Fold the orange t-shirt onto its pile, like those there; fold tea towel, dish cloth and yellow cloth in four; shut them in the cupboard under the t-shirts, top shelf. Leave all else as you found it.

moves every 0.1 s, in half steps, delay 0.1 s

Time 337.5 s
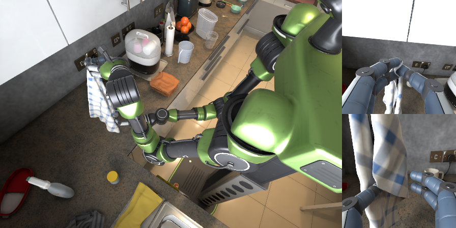C557 R446696372406500535535500594040t500471645i512528646m488528647e589688383 L440607368419527551553500585000t500504645i512494647m488496646e501673314

hold
hold
hold
hold
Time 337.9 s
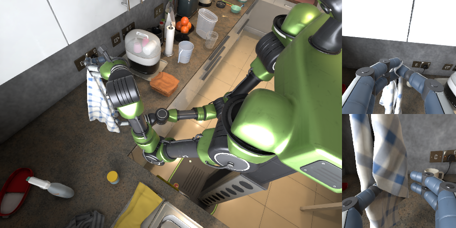C557 R446696372406500535535500594040t500471645i512528646m488528647e589688383 L440607368419527551553500585000t500504645i512494647m488496646e501673314

hold
hold
hold
hold
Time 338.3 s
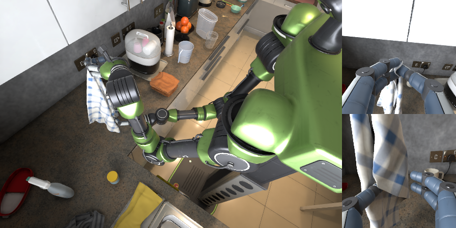C557 R446696372406500535535500594040t500471645i512528646m488528647e589688383 L440607368419527551553500585000t500504645i512494647m488496646e501673314

hold
R502498498t500504500i500496500m500496500
R502496496m500495500
R500496496t500505500i500496500m500495500
R500494496t500504500i500496500m500495500
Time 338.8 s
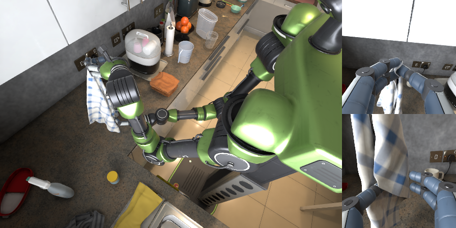C557 R445696372406500535535500594034t500474645i512525646m488525647e589688383 L440607368419527551553500585000t500504645i512494647m488496646e501673314

R500496496t500504500i500496500m500495500
R501496494t500504500i500496500m500495500
R501496494t500504500i500496500m500495500
R500496496t500504500i500496500m500495500
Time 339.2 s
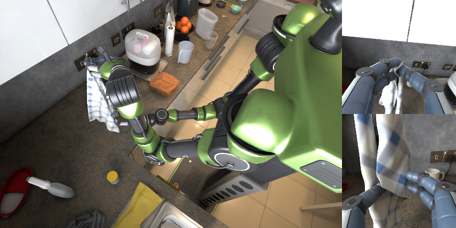C557 R445695371406500535535500594025t500479645i512521646m488519647e589688383 L440607368419527551553500585000t500504645i512494647m488496646e501673314

R500496496t500504500i500496500m500495500
R500496496t500504500i500496500m500495500
R500494496t500504500i500496500m500495500
R500494496t500504500i500496500m500495500
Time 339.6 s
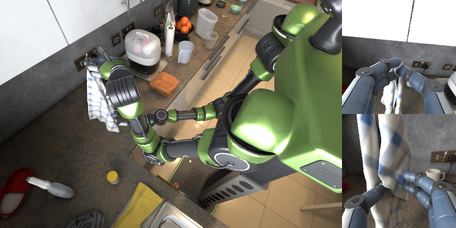C557 R445695370406500535535500594015t500483645i512516646m488514647e588688382 L440607368419527551553500585000t500504645i512494647m488496646e501673314

Rt500504500i500496500m500495500
Rt500504500i500496500m500494500
R502498500t500504500i500496500m500494499
Rt500505500i500496500m500494499
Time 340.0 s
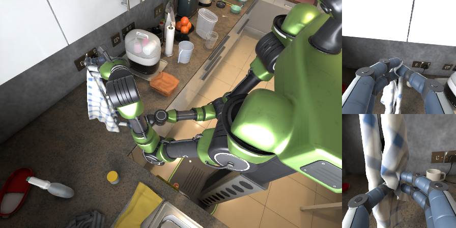C557 R444695370406500535535500594005t500488645i512512646m488508647e588688382 L440607368419527551553500585000t500504645i512494647m488496646e501673314

Rt500505500i500496500m500495500
Rt500505500i500495500m500495500
Rt500506499i500495500
Rt500502499i500494500
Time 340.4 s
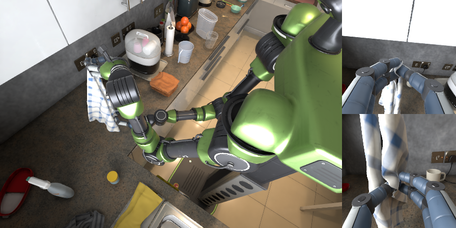C557 R444695370406500535535500594000t500491646i512508647m488505648e588688382 L440607368419527551553500585000t500504645i512494647m488496646e501673314

Ri500493499m500496498
Rt500505498i500497499m500495498
Rt500516493i500491495m500488494
Rt500525486i500483490m500480489
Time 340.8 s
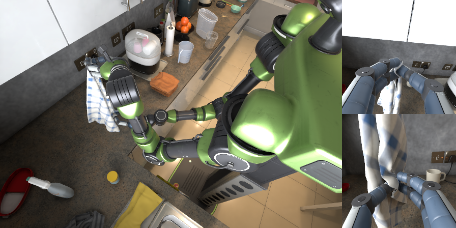C557 R444695370406500535535500594000t500490647i512505648m488504648e588688382 L440607368419527551553500585000t500504645i512494647m488496646e501673314

Rt500531480i500477486m500474485
Ri500478487
Rt500529482
Rt500528482
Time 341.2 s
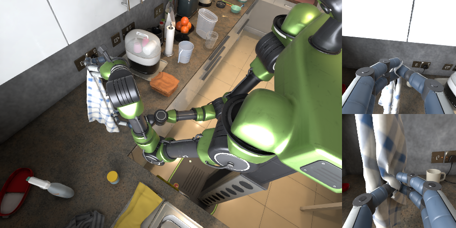C557 R444695370406500535535500594000t500493645i512504646m488503647e588688382 L440607368419527551553500585000t500504645i512494647m488496646e501673314

hold
hold
hold
hold
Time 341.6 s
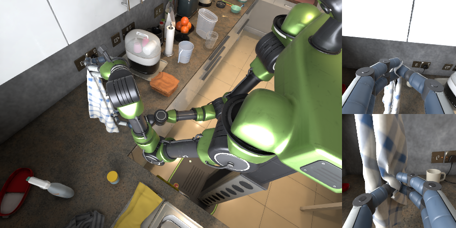C557 R444695370406500535535500594000t500494645i512504646m488503647e588688382 L440607368419527551553500585000t500504645i512494647m488496646e501673314

R506498501
R515500510500502498500 L506508497498500500500
R528500519501502494500 L509522495496502498500
R548500535501500490500 L513544489494502497500
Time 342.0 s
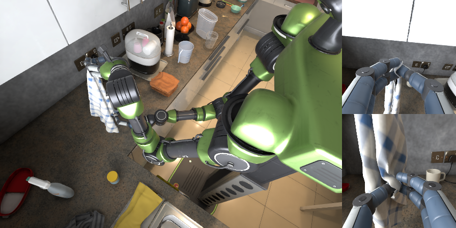C557 R445695370406501535535500594000t500494645i512504646m488503647e588688382 L440608368419528551553500585000t500504645i512494647m488496646e502674314

R565502549500500486500 L516560486492502495500
R576502559500502482500 L518570482490502495500
R578502561498504482500 L518572482489502495500
R578504559498504482500 L518574480489502495500
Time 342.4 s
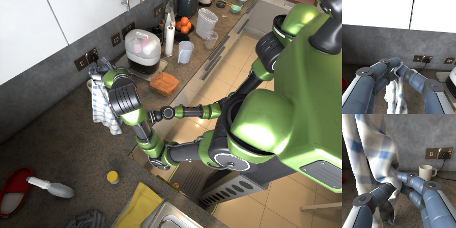C557 R454695378407508535535497594000t500494645i512504646m488503647e599690385 L442618366420532551554502584000t500504645i512494647m488496646e508678310

R576506559498502482500 L518574480489502495500
R574506556500502482500 L518576480489504493500
R573506554500502480500 L520576480487504493500
R573506550500504480500 L524578479487504493500
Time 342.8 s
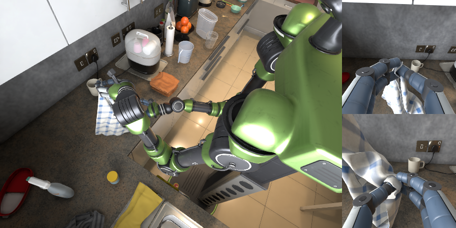C557 R468697388409519536535493593000t500494645i512504646m488503647e611690386 L444631362422538550556506583000t500504645i512494647m488496646e518684305

R571506546500504480500 L527580477487504493500
R570506542500504480500 L529582477485504492500
R568506540500502480500 L529584475485504492500
R568508540500504478500 L531584475483504492500
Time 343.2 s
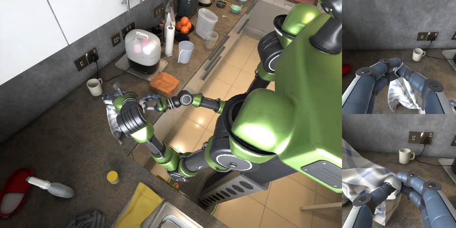C557 R480698397413531538536489593000t500494645i512504646m488502647e621689385 L449646358425546548558510581000t500504645i512494647m488496646e529687300

R568508540500504478500 L531584475485504490500
R568508538500504478500 L531584475485506490500
R566508537498504478500 L531586475485506490500
R563510533498502478500 L533584475483506492500
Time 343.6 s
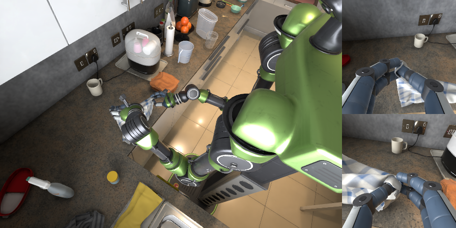C557 R492700404418542539535484592000t500494645i512504646m488502647e628688382 L454661354429554546561515578000t500504645i512494647m488496646e541690296

R559512529498502478500 L533584475483506492500
R554516524498502478500 L533584475485506492500
R550520520498502478500 L535584476485506490500
R545524513498502480500 L535584476487506491500
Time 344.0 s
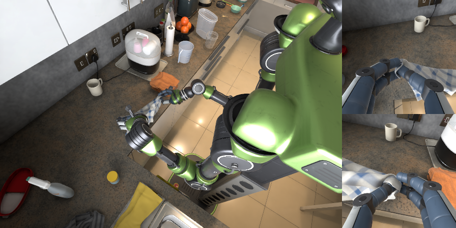C557 R503703410425553539534480592000t500494645i512504646m488502647e632687379 L459677349434562543565519574000t500504645i512494647m488496646e551690292

R541526509496502479500 L537584476487506493500
R538528506496502479500 L537584476487506493500
R536528504496500477500 L537582478485506492500
R534532502496498477500 L535584478485506492500
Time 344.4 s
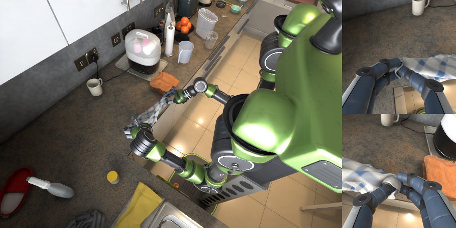C557 R510708412433563539532477592000t500494645i512504646m488502647e633687377 L465692345439568540569521569000t500504645i512494647m488496646e562689290

R532534502498498480500 L530586481487506493500
R528538499498496482500m500477486 L528588483487508494500
R526538499498494482500 L526586485489508495500
R520534498498494484500 L521572488490508497500
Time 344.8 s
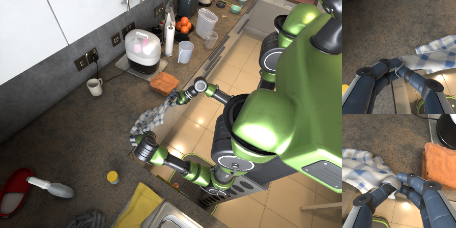C557 R516714412441571537528475593000t500494644i512504646m488502647e633687377 L471708342443574536572524565000t500504645i512494647m488496646e569688287

R514524498499496488500 L515554490492506497500
R508514499 L507528495
L504512496
hold
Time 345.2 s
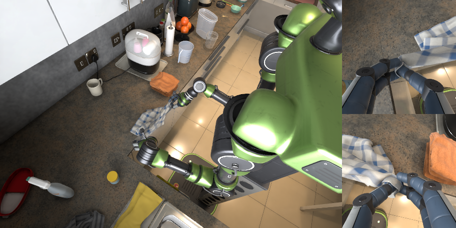C557 R519719412445576535523474594000t500494644i512504646m488502647e632687377 L474719340446577535575526560000t500504645i512494647m488497646e572688287

hold
Rt500527483
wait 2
R500500498 L500500500
L498500500
R500500498
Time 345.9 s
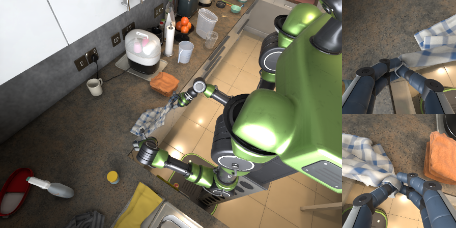C557 R519720412446576535523474594000t500494644i512504646m488502647e632687377 L474719340446577534575526560000t500504645i512494647m488497646e572687287

R500498498
hold
hold
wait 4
B493501500
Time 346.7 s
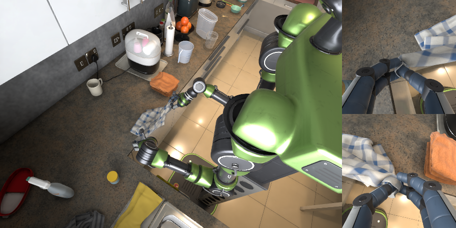C557 R519720412446576535523474594000t500494644i512504646m488502647e632687377 L473719340446577534575526560000t500504645i512494647m488497646e572688287

B479502500
B463503500
L513494489502500502500 B453504501
B449505501
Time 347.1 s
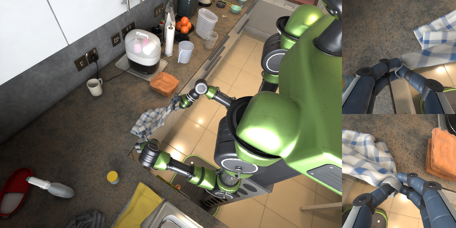C557 R524720408446577535523474594000t500494644i512504646m488502647e639687372 L478720336447577534576526560000t500504645i512494647m488497646e578687282

B454504501
B466503500
B484502500
hold
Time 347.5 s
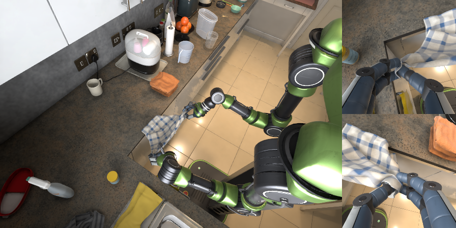C557 R542718393445576535523473594000t500494644i512504646m488502647e654687360 L497718321445576535575526561000t500504645i512494647m488497646e594687270

hold
hold
hold
hold
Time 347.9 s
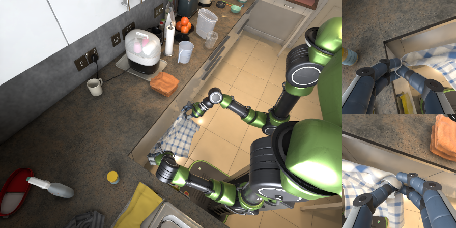C557 R539720395446577535523474594000t500494644i512504646m488502647e654687360 L494720323446577534575526560000t500504645i512494647m488497646e594688270

hold
hold
hold
hold
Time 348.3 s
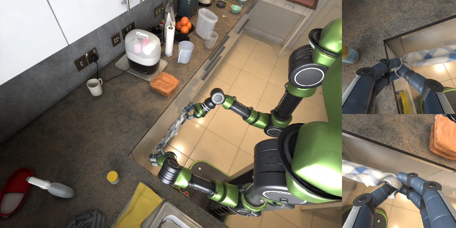C557 R542719394445576535523473594000t500494644i512504646m488502647e654687360 L496719322446576535575526561000t500504645i512494647m488497646e594687269

hold
hold
hold
hold
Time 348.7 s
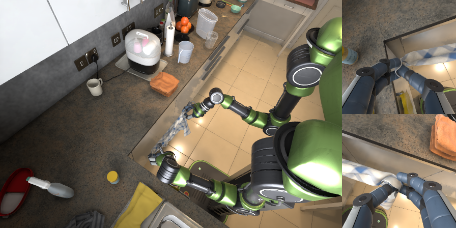C557 R540720395446576535523474594000t500494644i512504646m488502647e654687360 L495720323446577534575526561000t500504645i512494647m488497646e594687270

hold
hold
hold
hold
